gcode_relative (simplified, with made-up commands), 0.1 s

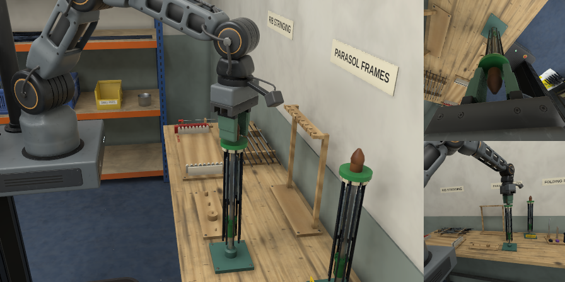R 482 -307 326, -1 0 -100, -74 -67 1, 30. Camera 296 -1070 654, 17 90 -41, 98 -18 0

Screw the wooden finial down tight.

G91 G1 X0.0 Y0.0 Z0.0 A0.0 B0.0 C0.0 S18.1
